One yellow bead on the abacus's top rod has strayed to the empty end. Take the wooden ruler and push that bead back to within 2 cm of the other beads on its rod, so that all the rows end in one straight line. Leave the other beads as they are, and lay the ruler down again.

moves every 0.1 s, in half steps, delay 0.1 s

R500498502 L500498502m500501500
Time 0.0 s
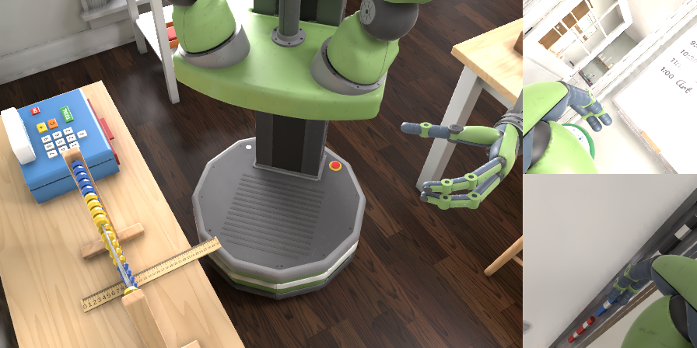C552 R371618428539509408413535466118t515472641i523610644m506610644e439565541 L556638365400507498500518598118t515527641i523390644m506390644e607574456

L488510497506496499500t500495502i500506500m500506500
L469528491514492501500t500489502i500512500m500512500
L446550483526486501500t500489502i500512500m500512500
L429568479534482500500t500491503i500512500m500512500
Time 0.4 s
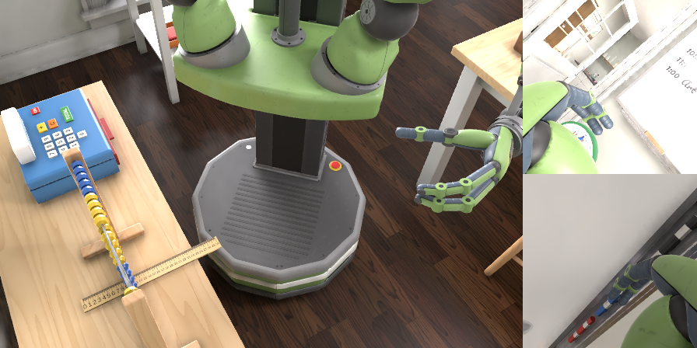C552 R372618428539509408413536466118t515472641i523610644m506610644e439565541 L553640364400507496497514599107t515520643i523398644m506398644e607574455

L419580478540478500500t500491501i500512500m500512500
L416586481544476499500t500491500i500512500m500512500
L416588487546476499500t500495498i500512500m500512500
L419586492546476501500t500498498i500512500m500512500
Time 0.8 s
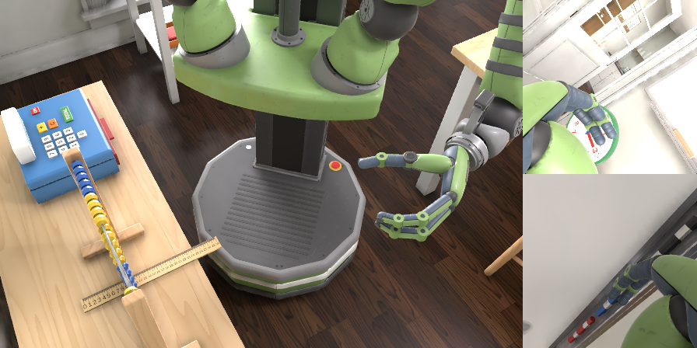C552 R371618428539509408413536466118t515472641i523610644m506610644e440565541 L541653360401508486485492599081t515508645i523413644m506413644e606575450

L421586496546476501500t500499497i500511500m500511500
L422584502544476499500t500494499i500505500m500505500
L424584506544476499500t500490502i500504500m500504500
L427584514544476499500t500488502
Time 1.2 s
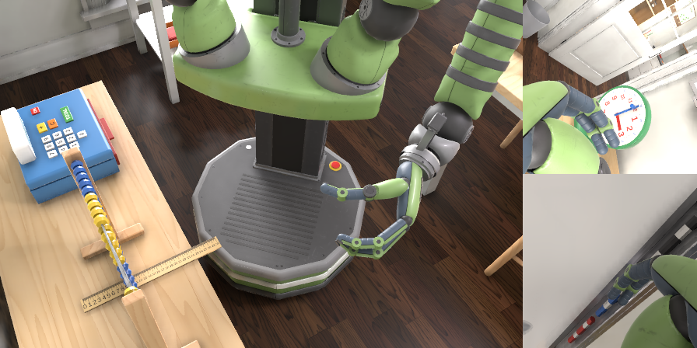C552 R371618428539509408413536466118t515472641i523610644m506610644e440565541 L528667358404511476473468591069t515507643i523424644m506424644e603577443

L437576515540478500500t500489502
L450562517534482498500t499500500i500501500
L461550516528484499500t500495501i500505499m500503499
L465542516524486500500t500497500i500499500m501500500e454500479
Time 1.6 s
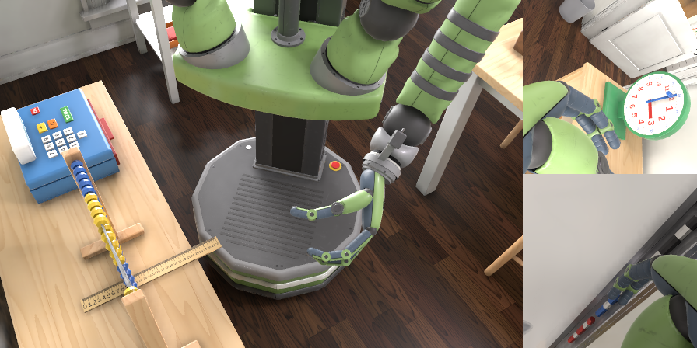C552 R371618428539509408413536466118t515472641i523610644m506610644e439565541 L518679359407517468464449578057t515498645i523427644m506426644e597579435

L469540515522488500500i500499500m500499500e434492483
L473536513520490500500t500499500i500498500m500499500e413484491
L475532515518490500500t500498500i500499500m500499500e401482496
L477530514518490500500e400482502
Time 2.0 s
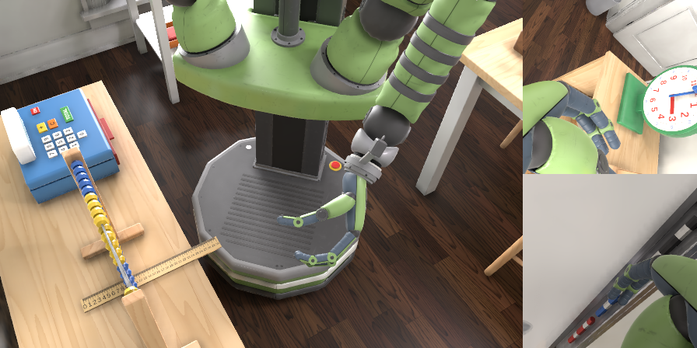C552 R371618428539509408413536466118t515472641i523610644m506610644e440565541 L514686361409521464459440569053t515494646i523427644m506426643e588579432

L477528514518490500500e402486506
L475532515518490500500e398490509
L470540521522488500500e380494510
L465550528528484499500e367498514
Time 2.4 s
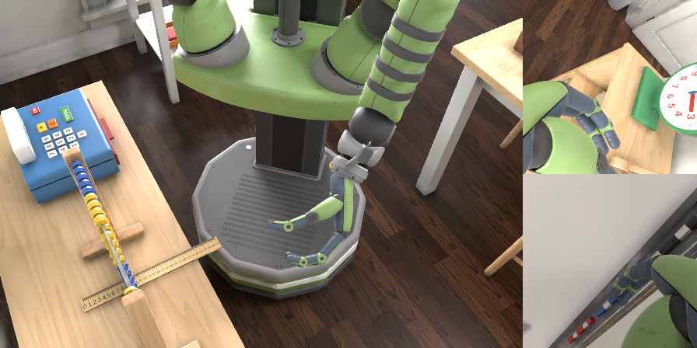C552 R371618428539509408413536466118t515472641i523610644m506610644e439565541 L510692363411524462456433560051t515492646i523426644m506426643e572576432

L458560537534482500500e357504519
L454570545538478500500e358512523
L453576553542476500500e370520522
L452580559542476500500e387524518
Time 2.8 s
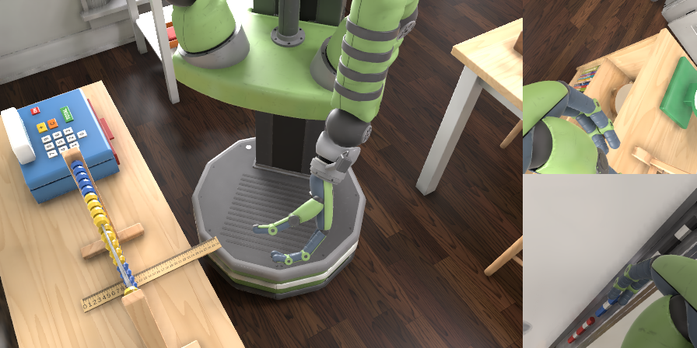C552 R371618428539509408413536466118t515472641i523610644m506610644e439565541 L503702369415532458451423542051t515492646i523426644m506426643e551577434

L454582565544476499500e401528514
L455584571544476499500e411530511
L458584577546476499500e418532508
L460584581546476501500e426534504
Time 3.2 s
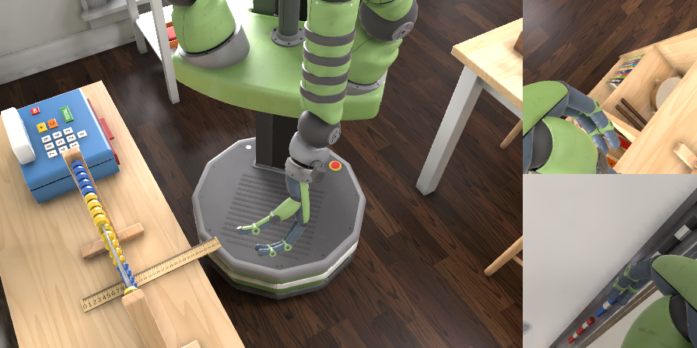C552 R371618428539509408413536466118t515472641i523610644m506610644e440565541 L495716378420542456448416515051t515492646i523426644m506426643e533581436

L462582582544476501500e437536496
L464582582544476501500e449538489
L468574578540478500500e462536482
L473562567534482500500e475532476
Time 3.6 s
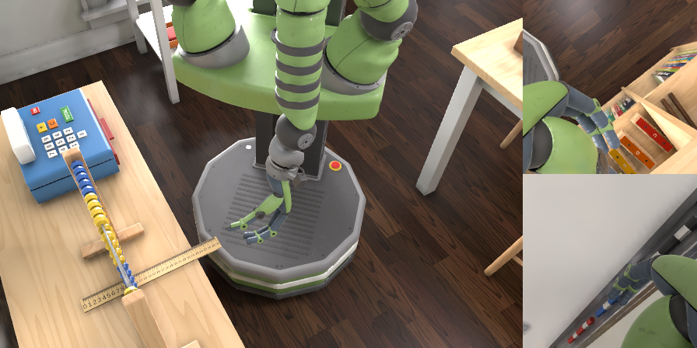C552 R371619428539509408413536466118t515472641i523610644m506610644e439565541 L489730391426552458449415487051t515492646i523426644m506426643e522587436

L481544548526486499500e488524479
Le496514484
hold
hold
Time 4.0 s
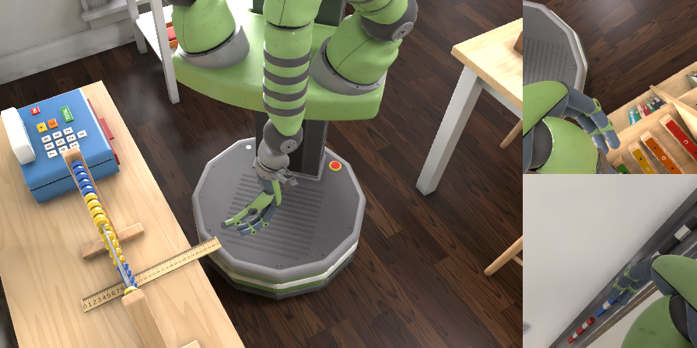C552 R371619428539509408413536466118t515472641i523610644m506610644e439565541 L486737399429557459450418472051t515492646i523426644m506426643e518591434

hold
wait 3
L504498502
hold
hold
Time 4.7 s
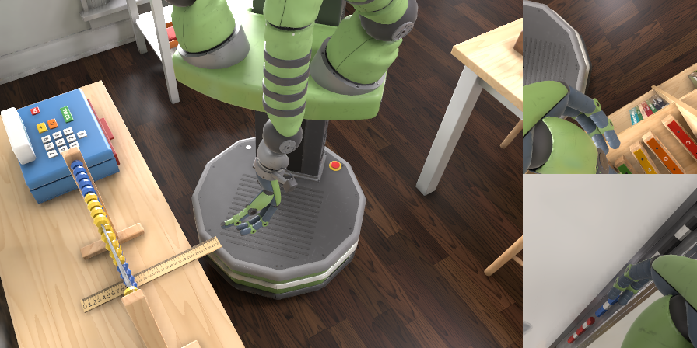C552 R371618428539509408413536466118t515472641i523610644m506610644e439565541 L486737399429558460450418472051t515492646i523426644m506426643e519591433

hold
L500502500t500499500
L485518491t499495500i500505500m500505500e474522499
L466536481e457540492
L447542471t500495500i500505500
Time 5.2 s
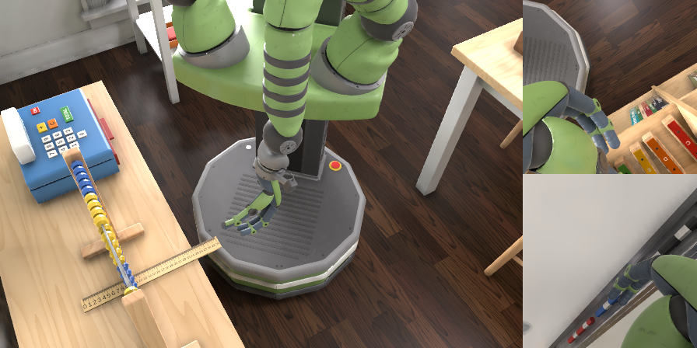C552 R371618428539509408413536466118t515472641i523610644m506610644e439565541 L485738398429558460450418471049t515490646i523427644m506427643e518592433

L436536466t500495500i500505500m500505500
L434522465t500495500i500505500m500505500
R504498502 L438510466t500495500i500505500
L457502476t500495500i500505500m500505500
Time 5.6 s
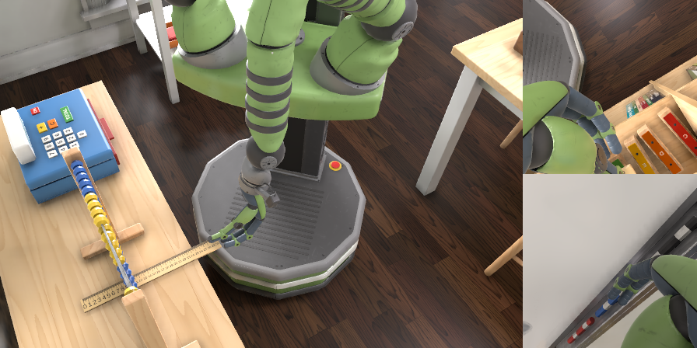C552 R371619428539509408413536466118t515472641i523610644m506610644e439565541 L476744393429558460450418472034t515482647i523434644m506434643e512599430

L476498486t500495500i500505500m500505500
Lt500495500i500505500
Lt500495500i500505500m500505500
Lt500495500i500505500m500505500
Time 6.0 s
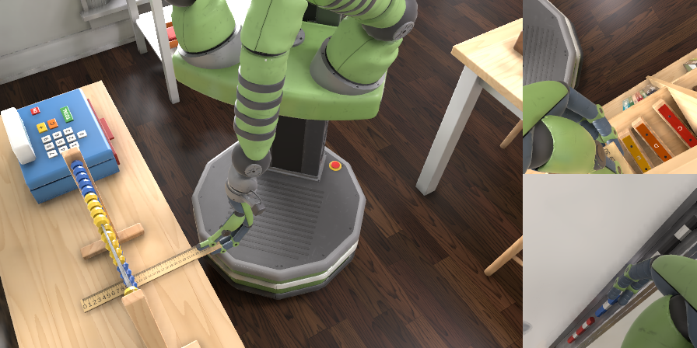C552 R371619428539509408413536466118t515472641i523610644m506610644e439565541 L470745390429558460450418472022t515476647i523440644m506439643e513600428

Lt500495499i500505500m500505500
Lt500496499i500505500m500505500
Lt500496499i500505500m500505500
Lt500501500i500505500m500505500
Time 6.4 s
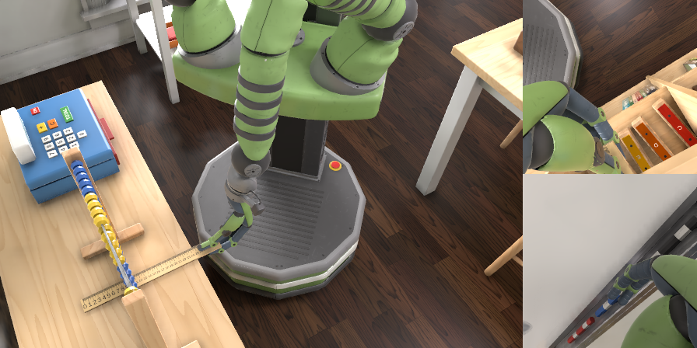C552 R371619428539509408413536466118t515472641i523610644m506610644e439565541 L470745390429558460450418472010t515470646i523446644m506445643e513600428

Li500500499m500505500
Lt500494500i499503499m500501499
Lt501483499i498507497m499502498
Lt501473497i497513495m499504497
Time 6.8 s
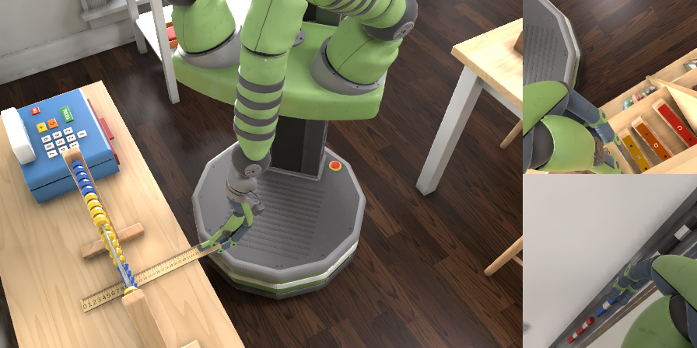C552 R371619428539509408413536466118t515472641i523610644m506610644e439565541 L470745390429558460450418472008t515471646i523448643m506449644e513600428

Lt502472497i497513494m499507497
Li498514493m500508496
hold
L517502510
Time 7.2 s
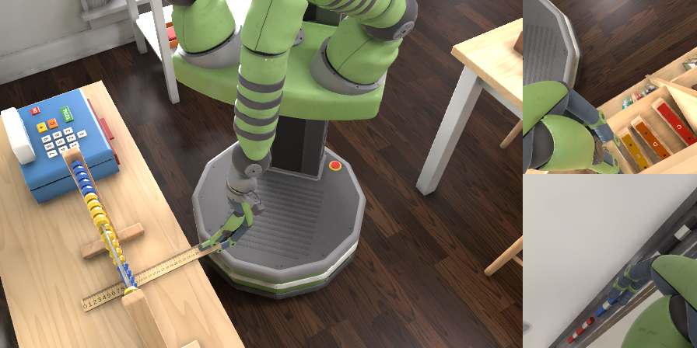C552 R371619428539509408413536466118t515472641i523610644m506610644e439565541 L470744390429557460450418472003t514467646i523450644m506449644e513600428

L543502524
L575502541
L598500552
L613500561
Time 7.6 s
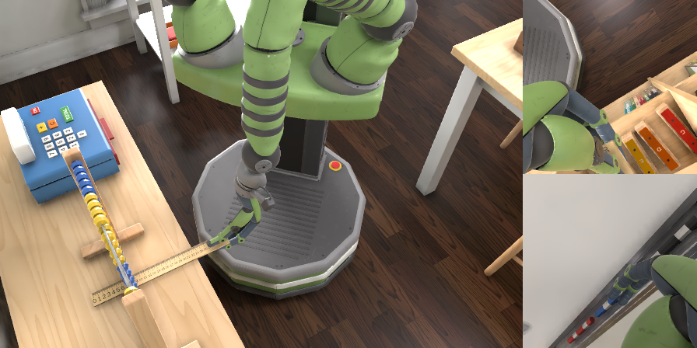C552 R371619428539509408413536466118t515472641i523610644m506610644e439565541 L477744394428557460451418472004t515468646i524450643m506449643e512599430

L619500564
L614480553e519476510
L600448530502500498500e566444501
L577416504504500500500e617412502
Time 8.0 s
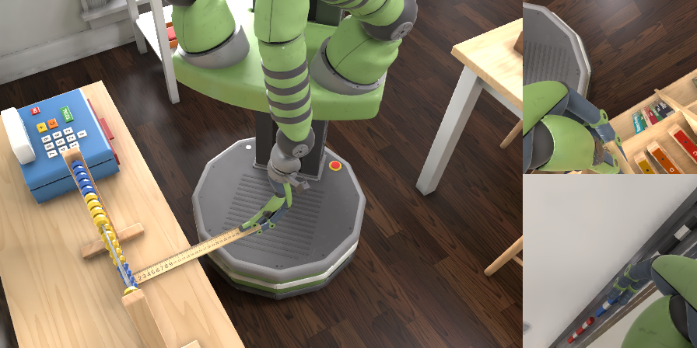C552 R371619428539509408413536466118t515472641i523610644m506610644e439565541 L494743403429557460450418472003t514467647i524450643m506448644e510598434

L554394482506500499500e661394505
L537392472e687402505
L525404469504498498500e681424499
L519422474t505476496i497512495
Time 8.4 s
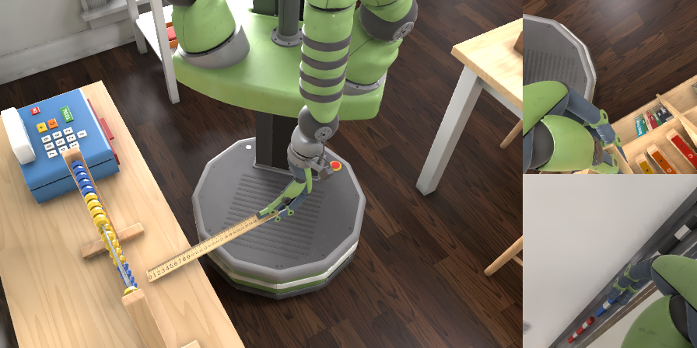C552 R371619428539509408413536466118t515472641i523610644m506610644e439565541 L503728401428558461450419469001t514466647i524451643m506448644e532583434

L514436476502500498500
L512442479502500500500
L512440479
L514436476
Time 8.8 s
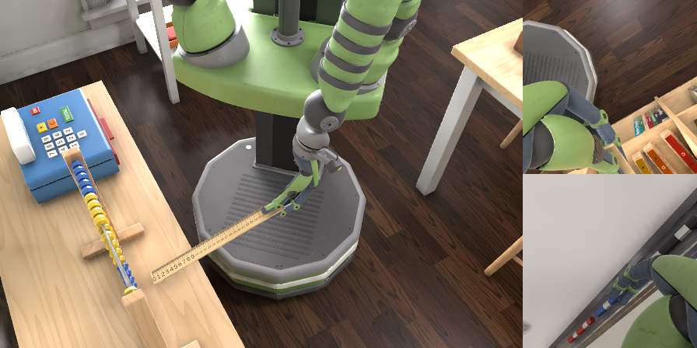C552 R371619428539509408413536466118t515472641i523610644m506610644e439565541 L505718397429560462450420468001t515465646i524450643m506448644e557576433

L516432476502500500500
L516430476
L517420474504500500500
L519400466
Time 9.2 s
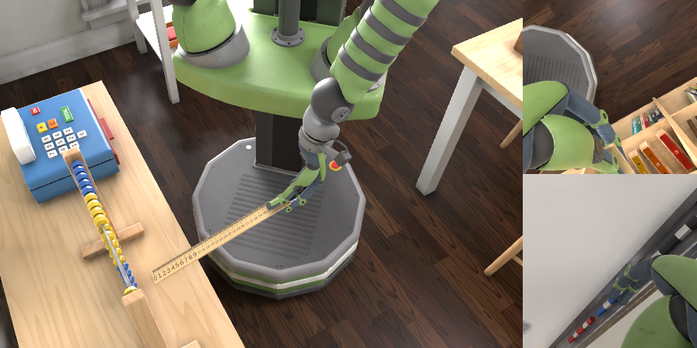C552 R371619428539509408413536466118t515472641i523610644m506610644e439565541 L507707393430560462449420467001t515465646i524450643m506448644e578576434

L522382460504498500500
L524370457504498502500
L524364457506498501500
L524362455506500501500
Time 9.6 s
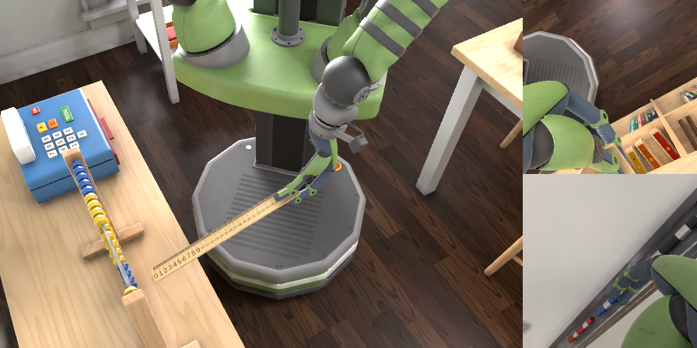C552 R371618428539509408413536466118t515472641i523610644m506610644e439565541 L511689386431561462449421465001t515465646i524450643m506448644e590573443

L524368455506500501500
L522378460
L520388464504500500500e521496528
L520390464504498500500e526504515
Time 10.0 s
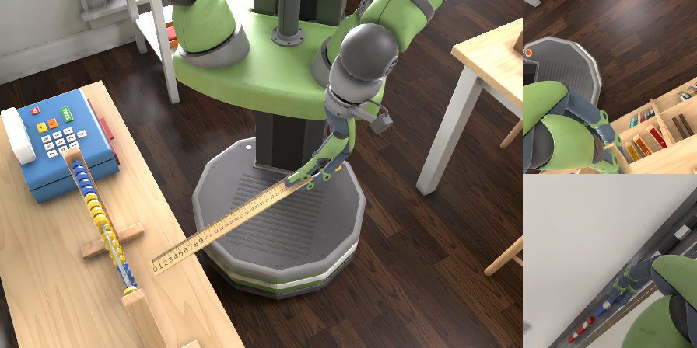C552 R371618428539509408413536466118t515472641i523610644m506610644e439565541 L514668379431563464450422462001t515465646i524450643m506448644e594570453

L522388462504498500500e529508505
L515384454504498500500e523512492
L499386448e515516468
L474402440504500502500e504526437
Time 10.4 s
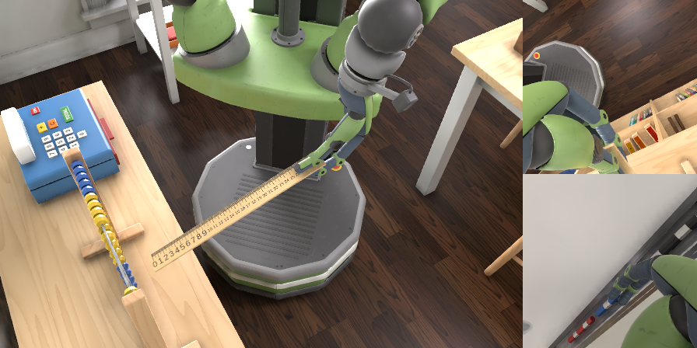C552 R371618428539509408413536466118t515472641i523610644m506610644e439565541 L517651373432564465449424460001t515465646i524450643m506448644e598571455

L445434435
L425466439
L420490448t505477497i496513494m499509496
L434500463
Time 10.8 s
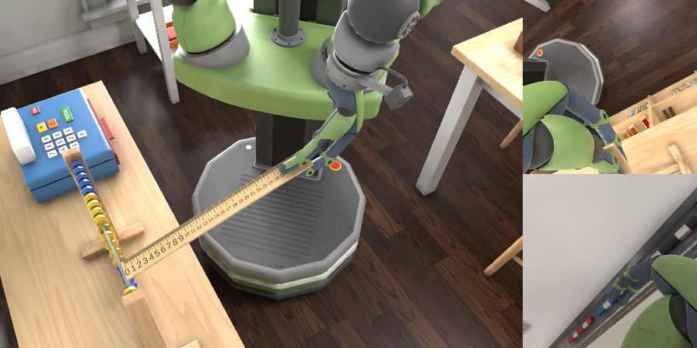C552 R371618428539509408413536466118t515472641i523610644m506610644e439565541 L509641363431564467450424458001t515465646i524450643m506448644e598576443

L460502478
L481500490498498500500
L496498498
hold
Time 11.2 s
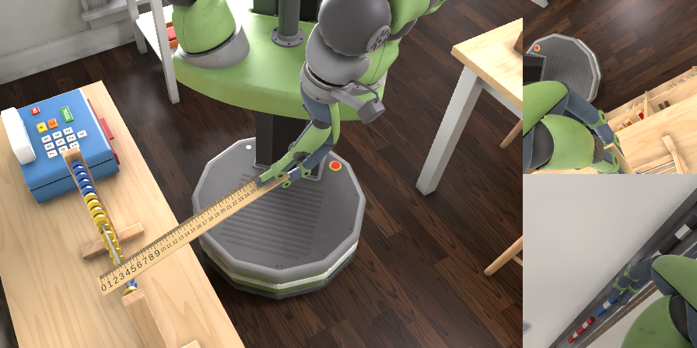C552 R371619428539509408413536466118t515472641i523610644m506610644e440565541 L502641359431564466450424458000t515465646i522450644m506449644e594580433

hold
L512520503
L521542504
L527560507
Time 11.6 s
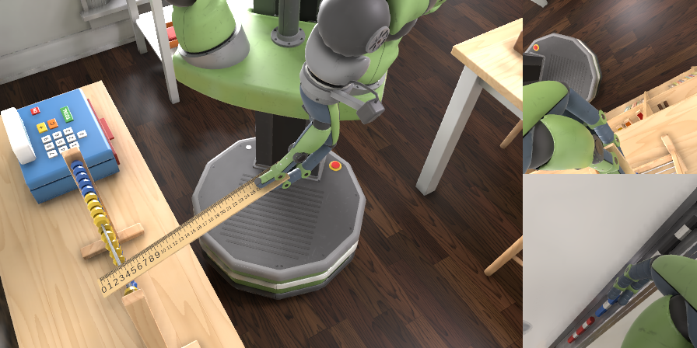C552 R371619428539509408413536466118t515472641i523610644m506610644e439565541 L503642359432564466450424458000t515465646i522450644m506449643e594580433

L526566513
L517560524
L504550538
L487532552
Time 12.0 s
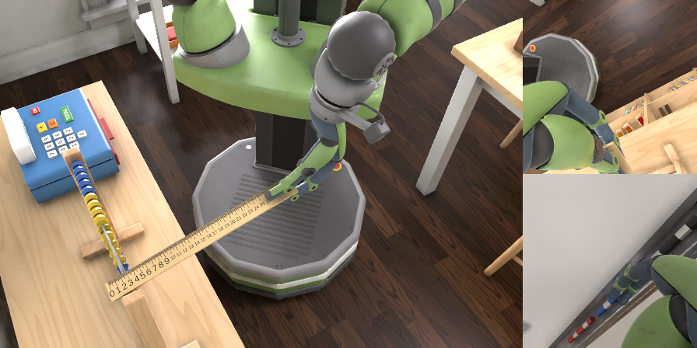C552 R371619428539509408413536466118t515472641i523610644m506610644e439565541 L506652361431564465450424458001t515465646i522450644m506448644e597580435

L474516563502500498500
L467504570
L463500572
L463498572
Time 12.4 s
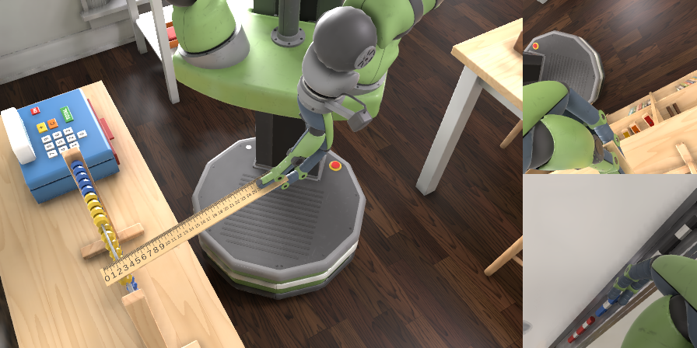C552 R371619428539509408413536466118t515472641i523610644m506610644e439565541 L502656370431564466450424458002t515465646i522449644m506448644e596578438

L463498572
L463500572
L463498570
L463496570
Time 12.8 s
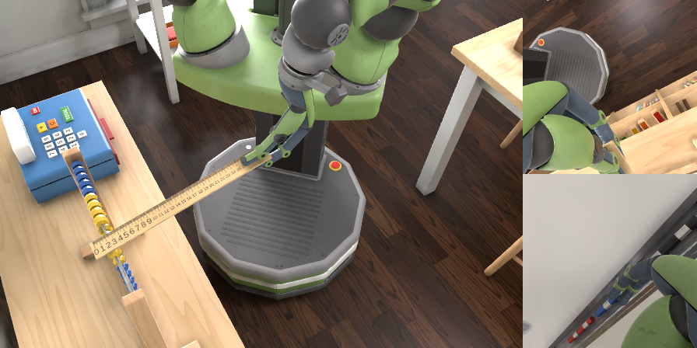C552 R371619428539509408413536466118t515472641i523610644m506610644e439565541 L496656381432564466450424458002t515465646i522449644m506448644e595575442

L463488566
L461460548
L462432526
L465414508
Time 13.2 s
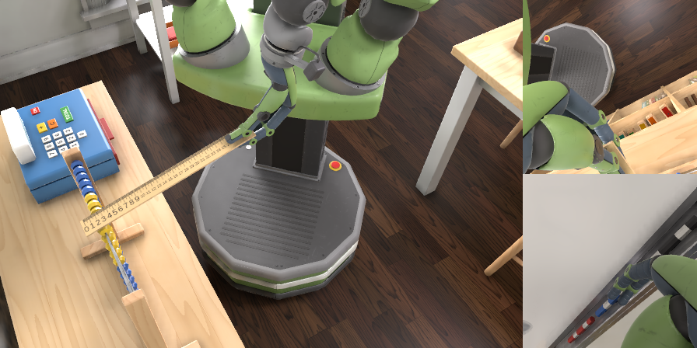C552 R371619428539509408413536466118t515472641i523610644m506610644e439565541 L489652390432564466450424458001t515465646i522449644m506448644e593573445

L472418499
L480440498
Lt502477497m500509495
hold
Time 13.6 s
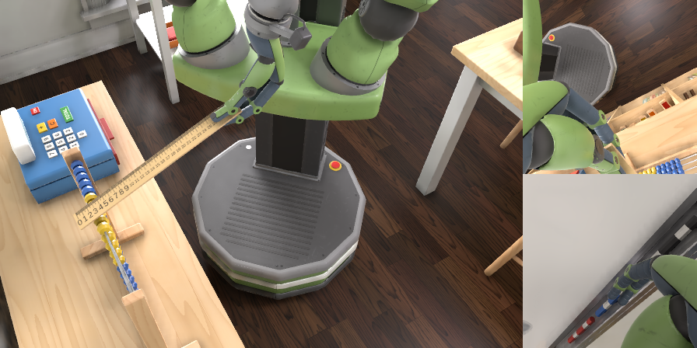C552 R371619428539509408413536466118t515472641i523610644m506610644e439565541 L485641390432565466449425458000t516464646i522449644m506449644e590573444

hold
hold
hold
L530498517
L555500530
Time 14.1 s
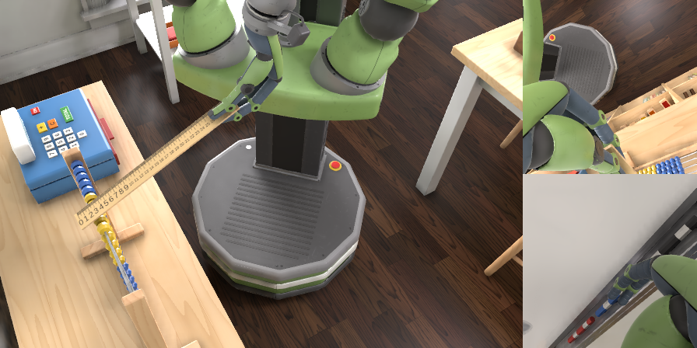C552 R371619428539509408413536466118t515472641i523610644m506610644e439565541 L484640390432565466450425458000t515464647i522449644m506449644e590573444

L562500536
L549502529
L534502521e515488545
L528504517e517494530
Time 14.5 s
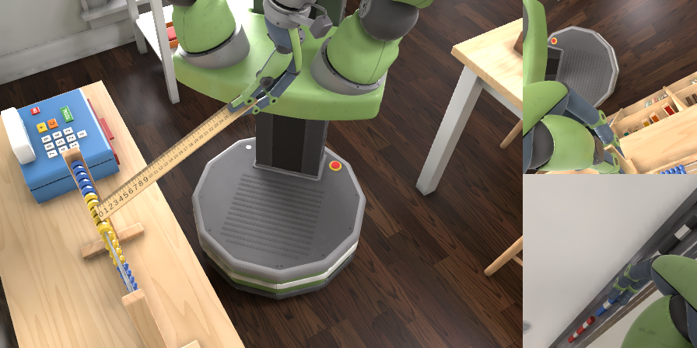C552 R371618428539509408413536466118t515472641i523610644m506610644e439565541 L492640395432565466450424458000t515464647i522449644m506449644e593569455

L526504515e520498522
L526506515e522502518
L526504515e524504516
L526504515e524504518
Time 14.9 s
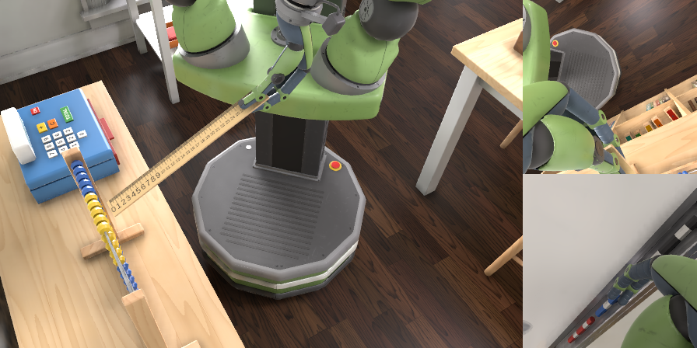C552 R371619428539509408413536466118t515472641i523610644m506610644e439565541 L496641397432565466450425458000t515464647i522449644m506449644e596569459

L526504515498500500500e522502518
L528530519e538514496
L533570525496502500500e561532464
L529606523494502503500e566546435
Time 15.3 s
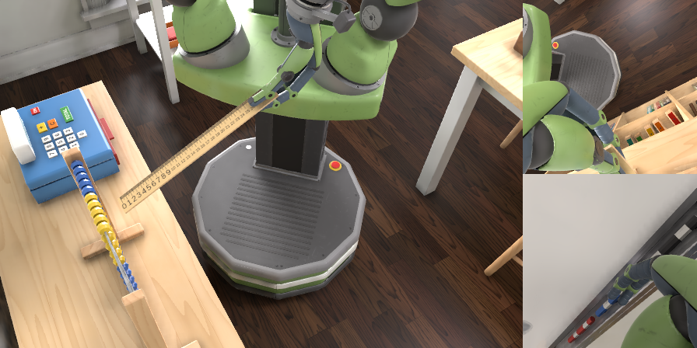C552 R371618428539509408413536466118t515472641i523610644m506610644e439565541 L500643399432564465450424458000t515464647i522449644m506449644e600569461

L516630520492502503500t501478496i498513494e548548421
L502642516492502503500e514536424
L493648515492504501500e486526427
L493648513e470524423
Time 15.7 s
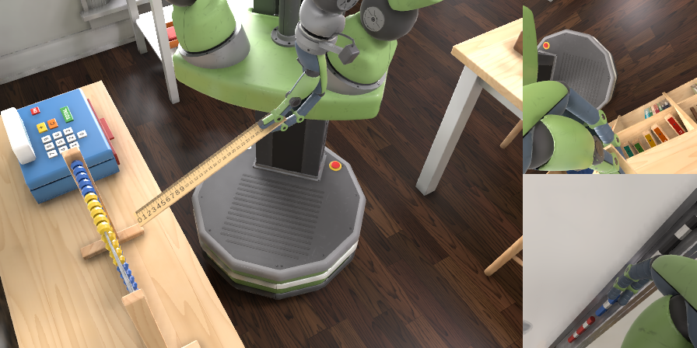C552 R372618428539509408413536466118t515472641i523610644m506610644e439565541 L503661402431562464450422461000t515464647i523450644m506449644e608576451

L495648513494502501500e463528413
L495650513492502501500e456536404
L495650515492502501500
L493650515492502501500
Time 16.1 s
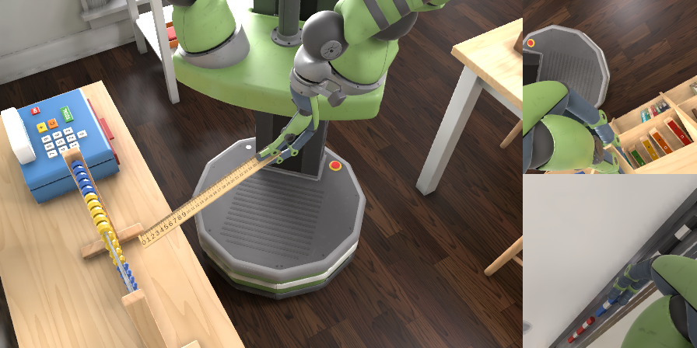C552 R371618428539509408413536466118t515472641i523610644m506610644e439565541 L502685403430561462450421465000t515464646i523450644m506449644e604581437

L493648515494502501500
L495648515494502501500
L495644515494502501500
L497634512494502501500
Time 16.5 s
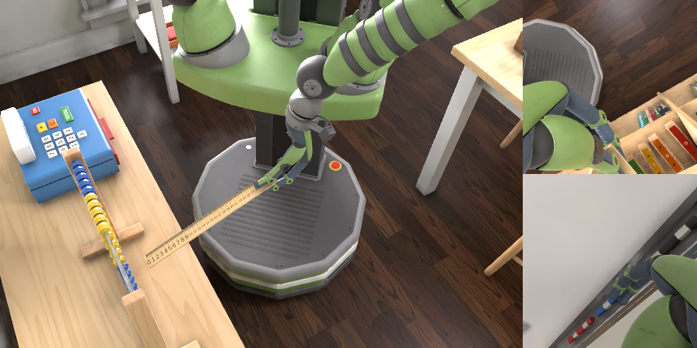C552 R371619428539509408413536467118t515472641i523610644m506610644e440565541 L501709405429559461450419469000t515464646i523450644m506449644e593590419

L497618508e473630394
L499606506
L498600502
L485590495498500500500
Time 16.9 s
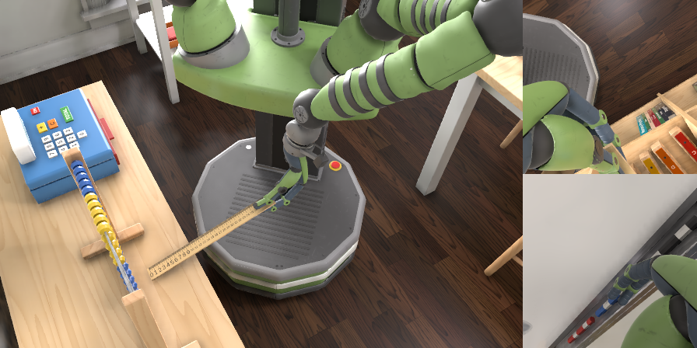C552 R371618428539509408413536466118t515472641i523610644m506610644e439565541 L500730406429558460450418471001t515465646i523450644m506449644e588610401

L466578483
L438556468
L417532454
L400512448
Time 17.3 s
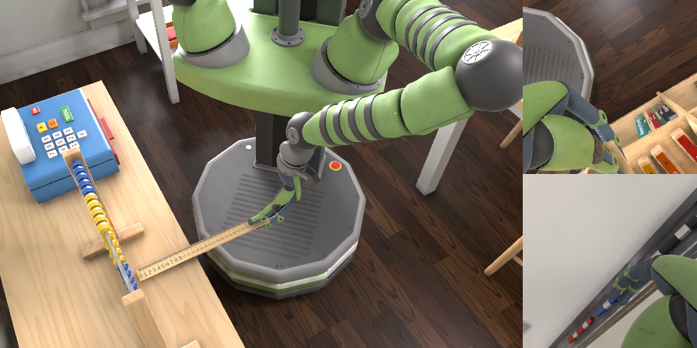C552 R371619428539509408413536466118t515472641i523610644m506610644e439565541 L496743404428557460450418472002t514466646i523449644m506448644e583626393

L396502444e417508493
L400500446
L408500451
L432500465t504476496
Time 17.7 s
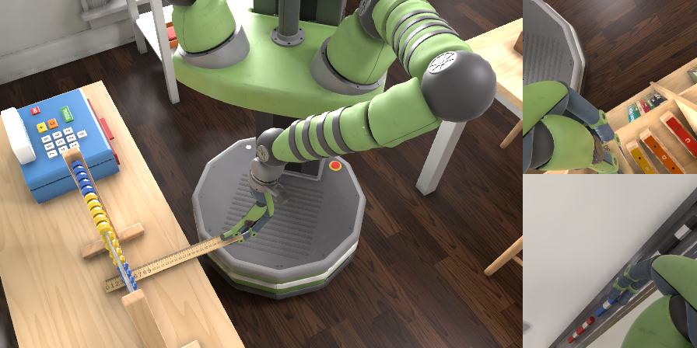C552 R371619428539509408413536466118t515472641i523610644m506610644e439565541 L480745395428557460451418472003t514466646i523449644m506448644e571628391

L460500480
hold
hold
hold
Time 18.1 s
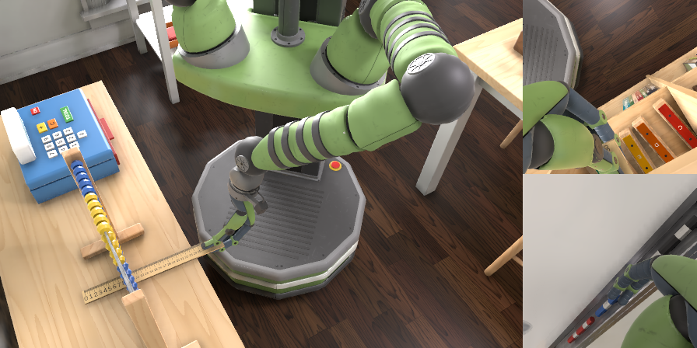C552 R371619428539509408413536466118t515472641i523610644m506610644e439565541 L471744391428557460450418472002t515466646i523449644m506449644e565629390

hold
L498502498t502483498i498509496m500507496
L494502497t501495500i499503499m500502499
Lt500501500i500499500m500499500
Lt500501500i500499500m500499500
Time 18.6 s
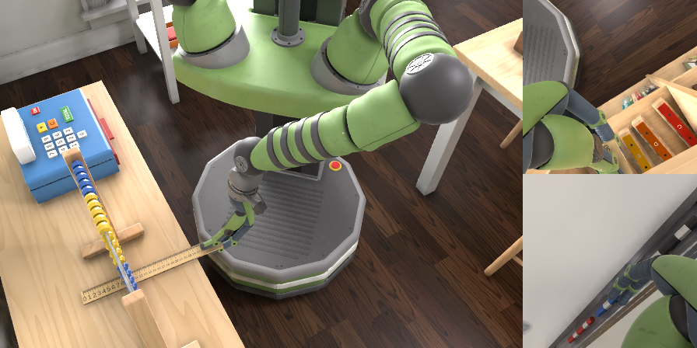C552 R371619428539509408413536466118t515472641i523610644m506610644e439565541 L471744390428557460450418472003t515466646i523449644m506448644e564629390

Lt500501500i500498500m500498500
Lt500502500i500498499m500498499
Lt500507500i500494499m500494499
L506498503t500515500i500488499m500489499
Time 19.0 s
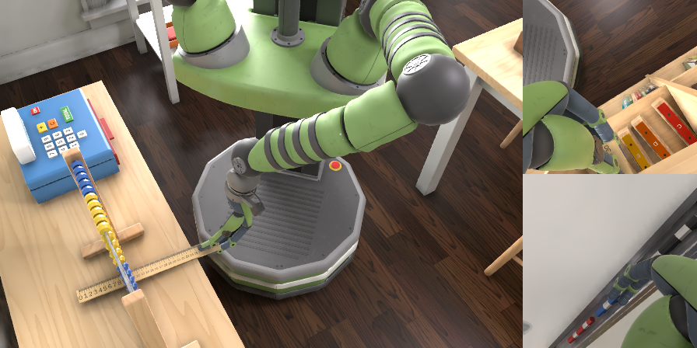C552 R371619428539509408413536466118t515472641i523610644m506610644e439565541 L470745390428557460450418472008t515469646i523446644m506446644e563629390

L526498513t501522500i500485500m500485500
L549498527t500523499i500484500m500485500
L570494539t500518498i500484500m500484500
L579484544i500490500
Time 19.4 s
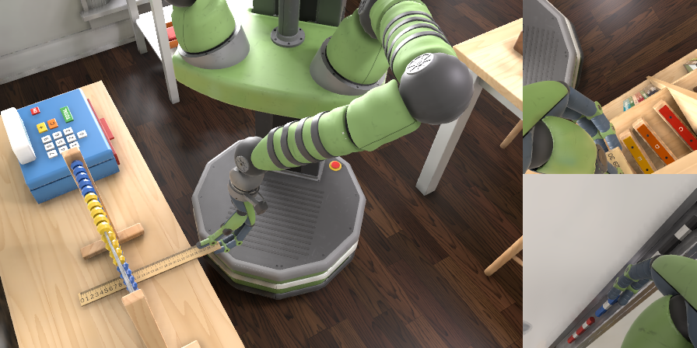C552 R371619428539509408413536466118t515472641i523610644m506610644e440565541 L473745391429558460450418472044t515489646i523431644m506431644e565628391

L581466546t500504499m500494500
L577446542t500502500
L568436537e562434534
L555436530
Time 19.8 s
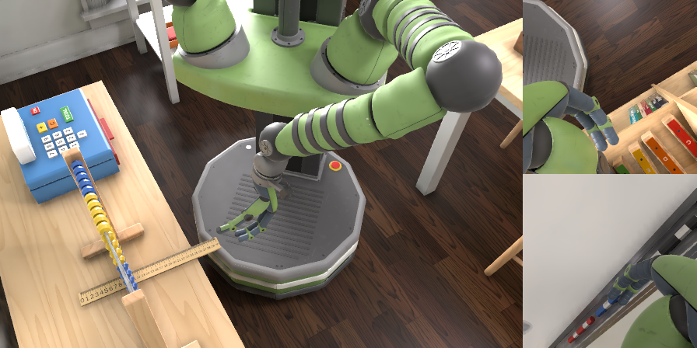C552 R371619428539509408413536466118t515472641i523610644m506610644e440565541 L485740398429557460450418472062t515497645i523421644m506420643e575623393

L536454520
L519474512
hold
hold
